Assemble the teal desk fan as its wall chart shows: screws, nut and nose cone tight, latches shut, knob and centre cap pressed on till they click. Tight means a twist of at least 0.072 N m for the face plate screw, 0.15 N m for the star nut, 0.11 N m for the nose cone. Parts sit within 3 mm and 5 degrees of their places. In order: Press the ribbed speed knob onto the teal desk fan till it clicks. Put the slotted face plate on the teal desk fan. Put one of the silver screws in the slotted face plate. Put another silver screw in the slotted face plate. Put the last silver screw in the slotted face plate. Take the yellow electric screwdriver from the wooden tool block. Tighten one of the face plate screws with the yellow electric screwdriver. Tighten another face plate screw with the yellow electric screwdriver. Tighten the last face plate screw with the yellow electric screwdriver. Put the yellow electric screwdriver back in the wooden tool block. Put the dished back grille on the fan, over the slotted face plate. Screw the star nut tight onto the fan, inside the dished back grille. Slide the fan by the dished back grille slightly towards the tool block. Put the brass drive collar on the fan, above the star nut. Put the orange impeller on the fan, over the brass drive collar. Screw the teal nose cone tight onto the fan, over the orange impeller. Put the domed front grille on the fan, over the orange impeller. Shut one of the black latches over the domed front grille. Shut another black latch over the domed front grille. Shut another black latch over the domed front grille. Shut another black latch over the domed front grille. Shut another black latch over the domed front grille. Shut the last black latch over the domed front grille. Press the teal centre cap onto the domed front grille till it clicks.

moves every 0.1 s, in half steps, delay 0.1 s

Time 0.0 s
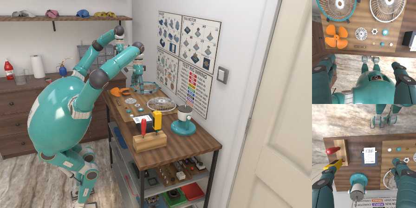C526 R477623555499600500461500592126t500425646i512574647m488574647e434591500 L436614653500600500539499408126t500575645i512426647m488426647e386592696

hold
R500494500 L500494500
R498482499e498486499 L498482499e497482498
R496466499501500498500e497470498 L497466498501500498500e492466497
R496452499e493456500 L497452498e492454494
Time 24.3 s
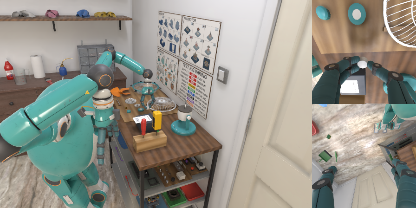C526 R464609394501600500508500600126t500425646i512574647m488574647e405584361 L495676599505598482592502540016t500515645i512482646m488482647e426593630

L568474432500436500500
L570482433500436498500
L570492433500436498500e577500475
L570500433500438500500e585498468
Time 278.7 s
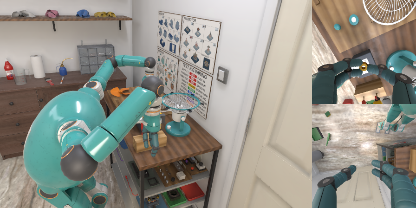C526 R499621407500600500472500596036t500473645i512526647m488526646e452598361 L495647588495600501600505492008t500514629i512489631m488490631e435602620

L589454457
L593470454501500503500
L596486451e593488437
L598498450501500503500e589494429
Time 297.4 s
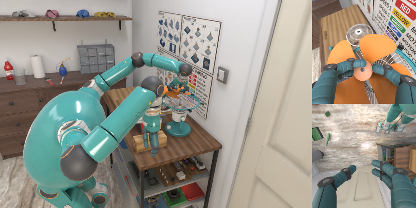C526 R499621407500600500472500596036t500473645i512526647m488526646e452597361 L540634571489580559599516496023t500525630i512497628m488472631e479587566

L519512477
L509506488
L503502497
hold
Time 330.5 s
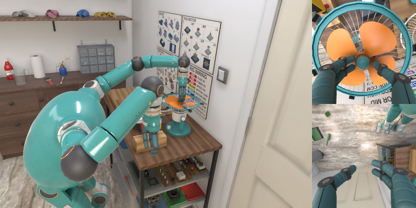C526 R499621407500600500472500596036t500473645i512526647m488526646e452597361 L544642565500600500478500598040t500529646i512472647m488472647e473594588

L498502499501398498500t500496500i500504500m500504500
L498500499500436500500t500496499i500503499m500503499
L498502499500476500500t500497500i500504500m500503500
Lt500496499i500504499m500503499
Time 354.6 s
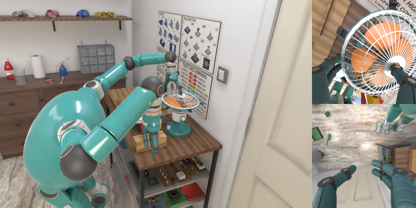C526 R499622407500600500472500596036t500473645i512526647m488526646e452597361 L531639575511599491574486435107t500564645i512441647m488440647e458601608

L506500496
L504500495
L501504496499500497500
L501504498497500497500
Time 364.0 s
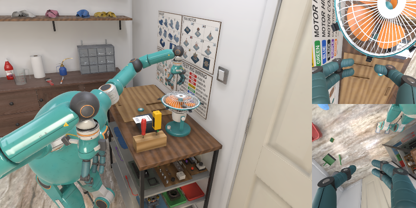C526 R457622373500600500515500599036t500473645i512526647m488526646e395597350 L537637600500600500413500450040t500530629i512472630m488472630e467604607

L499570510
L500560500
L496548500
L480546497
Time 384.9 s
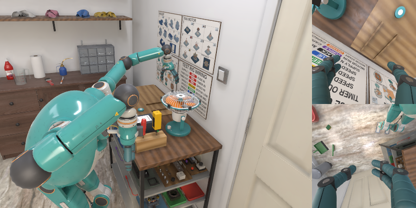C526 R481622389500600500492500600036t500473645i512526647m488526646e425597353 L526639633516598510422506562107t500563646i512439647m488439647e444604619

L414568491494532509500t500494500i500512500m500511500
L415570489494532509500t500494500i500513500m500512500
L415568489494530509500t500493500i500512500m500512500e422512508
L415568489496530510500t500492500i500505500m500510500e426514505
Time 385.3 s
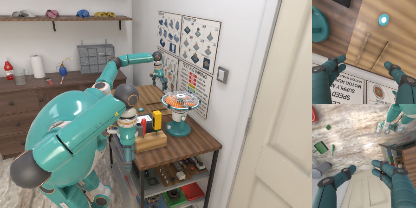C526 R481622389500600500492500600036t500473645i512526647m488526646e425597353 L508654630511599504438503578085t500555646i512454647m488453647e425607622

L417570487496532510500t500492499i500505500m500505500e429512501
L417570489496532510500t500491499m500503500e432508495
L419568489498530510500t500491500m500502500e438508492
L429564489498528510500t500496500i500506499m500507499e449506492
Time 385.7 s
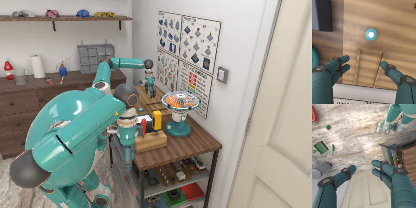C526 R481622389500600500492500600036t500473645i512526647m488526646e426597353 L489669628505600501457501590069t500545645i512460647m488460647e411609622

L441562491499524508500t500498500i500501500m500501500e462504494
L460558496499516506500t500493500i500506500m500505500e478502497
L478550499500508502500t500498500i500498500m500498500e490502498
L490530498i500498500m500498500
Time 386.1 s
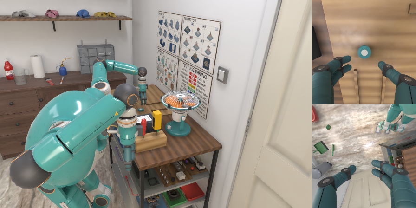C526 R481622389500600500492500600036t500473645i512526647m488526646e425597353 L478682626500600500471500596058t500539646i512464646m488464647e405609621

L496510499
hold
hold
L500526502
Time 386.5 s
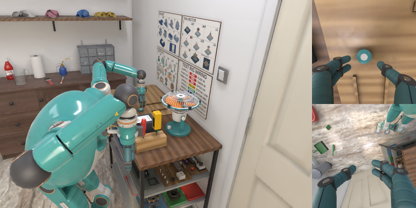C526 R481622389500600500492500600036t500473645i512526647m488526646e425597353 L478685626500600500472500596061t500540645i512461646m488461646e405609621

L500550502500500502500
L498554500
L500544500
L500524500
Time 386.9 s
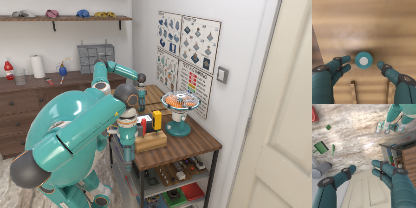C526 R481622389500600500492500600036t500473645i512526647m488526646e425597353 L477694626499600500472500596062t500540645i512461646m488461646e408609621

Le498508502
hold
L500500500
Lt500496500i500504500m500504500
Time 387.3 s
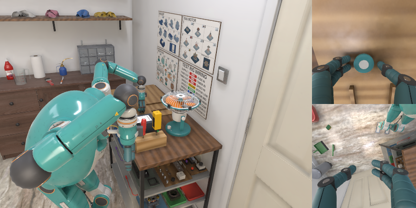C526 R481622389500600500492500600036t500473645i512526647m488526646e425597353 L478696626500600500472500596062t500540645i512461646m488461646e408610621

Lt500495500i500505500m500505500
Lt500495500m500505500
Lt500495500i500505500m500505500
Lt500495500i500505500m500505500
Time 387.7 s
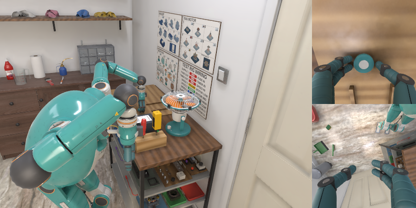C526 R481622389500600500492500600036t500473645i512526647m488526646e425597353 L478696626499600500472500596052t500535646i512466646m488466647e408610621

Lt500495500i500505500m500505500
Lt500495500i500505500m500505500
Lt500495500i500505500m500505500
Lt500499500i500505500m500501500
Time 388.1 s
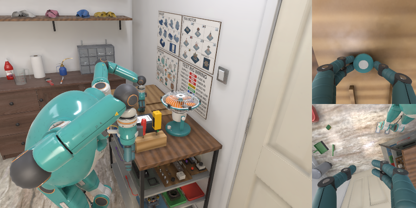C526 R481622389500600500492500600036t500473645i512526647m488526646e425597353 L478696626499600500472500596042t500530646i512472647m488471647e408610621

Lt500497500i500501500m500502500
Lt500493498i500503499m500505499
Lt500488497i500506498m500508498
Li500508498m500509498
Lt500489497i500509498m500510498
Lt500489497
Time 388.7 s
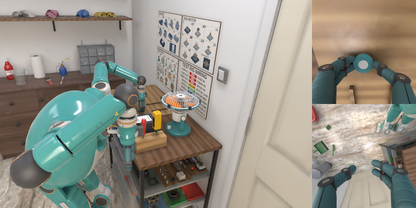C526 R481622389500600500492500600036t500473645i512526647m488526646e425597353 L478696626499600500472500596039t500528645i512472646m488472647e408610621

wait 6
L502470498
L507438495
L514416486
L526410476e504500501
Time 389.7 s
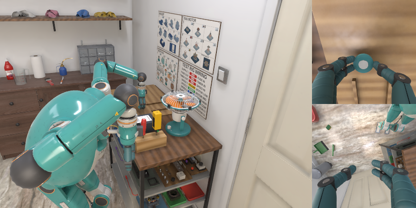C526 R481622389500600500492500600036t500473645i512526647m488526646e425597353 L479685625500600500472500596039t500528645i512472646m488472647e407609621

L540410464e521502505
L549414457e541494507
L552416454e552492506
L555418450e562492506
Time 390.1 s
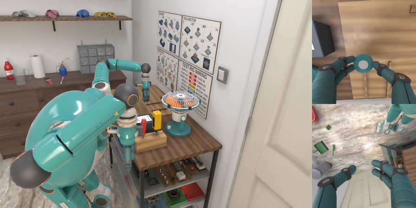C526 R481622389500600500492500600036t500473645i512526647m488526646e425597353 L488666616500600500472500596039t500528645i512472646m488472647e414608622

L555418450e564492504
L555418450e569490501
L555420450
L556420450500500498500
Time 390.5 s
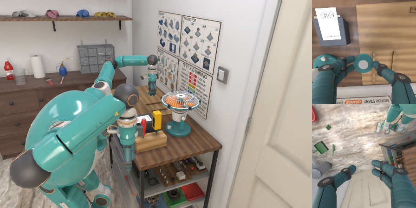C526 R481622389500600500492500600036t500473645i512526647m488526646e425597353 L500648605499600500472500596039t500528645i512472646m488472647e429606622

L559424447
L562432443
L569446438
L575458433
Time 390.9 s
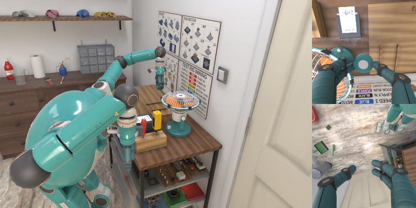C526 R481622389500600500492500600036t500473645i512526647m488526646e425597353 L513633593500600500472500596039t500528645i512472646m488472647e448602617

L578470429
L578480427
L578486429e584482442
L575488433
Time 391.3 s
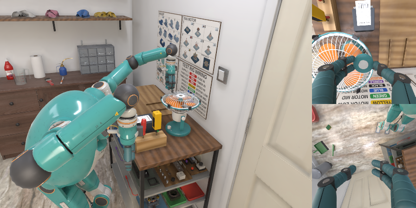C526 R481622389500600500492500600036t500473645i512526647m488526646e425597353 L530628578500600500472500596039t500528645i512472646m488472647e467599606

L564490441
L555494448e549486449
L543498460e531482458
L531502472
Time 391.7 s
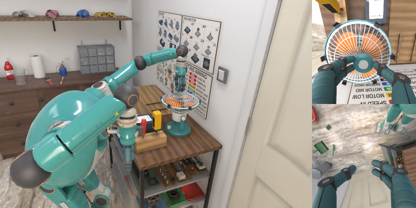C526 R481622389500600500492500600036t500473645i512526647m488526646e425597353 L542626567500600500472500596039t500528645i512472646m488472647e478596595

L516504486
L505500497
hold
hold
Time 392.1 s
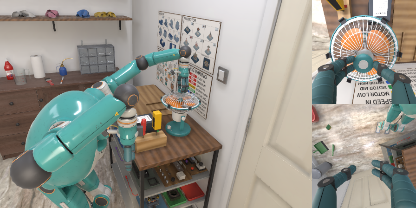C526 R481621389500600500492500600036t500473645i512526647m488526646e425597354 L544627565500600500472500596039t500528645i512472646m488472647e480595593

L499516504
L501532506
L501532506
L499522504
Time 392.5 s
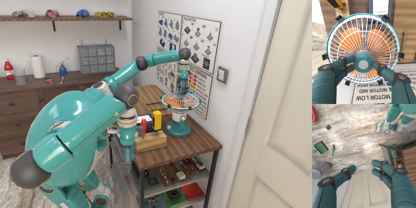C526 R481622389500600500492500600036t500473645i512526647m488526646e425597353 L544632566500600500472500596039t500528645i512472646m488472647e479597595

hold
L500502500
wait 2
L500504498
L500506498
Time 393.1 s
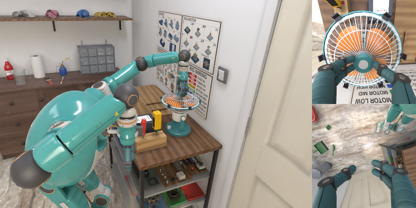C526 R481622389500600500492500600036t500473645i512526647m488526646e425597353 L544633566500600500472500596039t500528645i512472646m488472647e479598596

L500506500
L500504500
hold
L500502500
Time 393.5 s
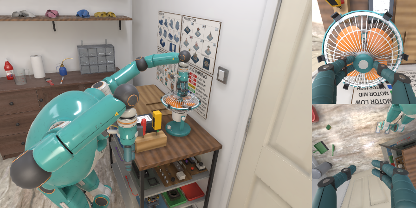C526 R481622389500600500492500600036t500473645i512526647m488526646e425597353 L544634566500600500472500596039t500528645i512472646m488472647e479598596

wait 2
Lt500494499i500504499m500505499
Lt500499500i500501500m500500501
Lt500502500i500498500m500498500
Lt500502500i500497500m500497500
Lt500503500i500496500m500495500
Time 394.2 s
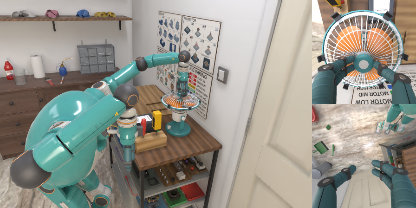C526 R481622389500600500492500600036t500473645i512526647m488526646e425597353 L544634566500600500472500596043t500531646i512471646m488471647e479598596

Lt500505500i500495500m500494500
Lm500494500
Lt500502499i500496500m500495500
Lm500496500
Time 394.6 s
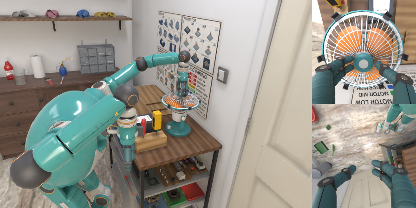C526 R481622389500600500492500600036t500473645i512526647m488526646e425597353 L544634566500600500472500596051t500535646i512466646m488467646e479598596

hold
L502498500
L502492500t500500501i500499501
L500482500t500496501i500504501m500504501
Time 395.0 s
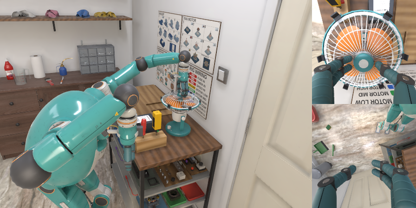C526 R481622389500600500492500600036t500473645i512526647m488526646e425597353 L544633566500600500472500596054t500535645i512464646m488464646e479598595

L498476500i500505500m500505500
L500478500t500497500i500505500
L500488500t500497499i500503499
Lt500500499i500502500m500502500
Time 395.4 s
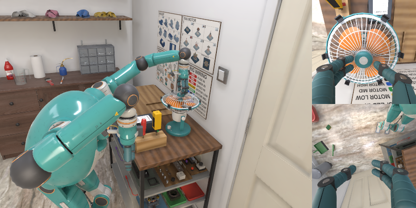C526 R481622389500600500492500600036t500473645i512526647m488526646e425597353 L544629566500600500472500596045t500531646i512469647m488468646e480597594

Li500501500
Lt500492500i500508500m500508500
Lt500489500i500512500m500512500
Lt500489500i500512500m500512500
Lt500496500i500503500m500504500
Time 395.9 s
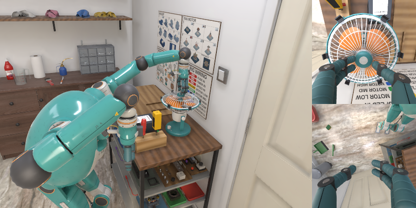C526 R481622389500600500492500600036t500473645i512526647m488526646e425597353 L544629566500600500472500596028t500523645i512478647m488477647e480597594

Lt500493498i500505498m500505498
Lt500498501i500503500m500503500
Lt500495499i500506499m500505499
Lt500486494i500512496m500512496
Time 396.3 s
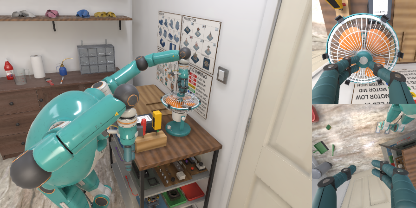C526 R481622389500600500492500600036t500473645i512526647m488526646e425597353 L544629566500600500472500596017t500517645i512483646m488483646e480597594

Lt500499500i500501500m500500501
Lt500492497i500506498m500505498
L500504500t500507504i500495503m500496503
L500508500
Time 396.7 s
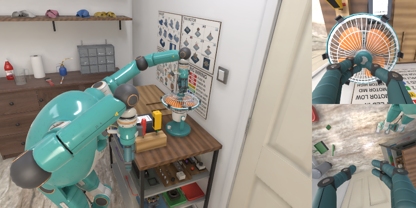C526 R481622389500600500492500600036t500473645i512526647m488526646e425597353 L544629566500600500472500596004t500510642i512489644m488488645e480597594

L500510500m500497502
hold
hold
hold
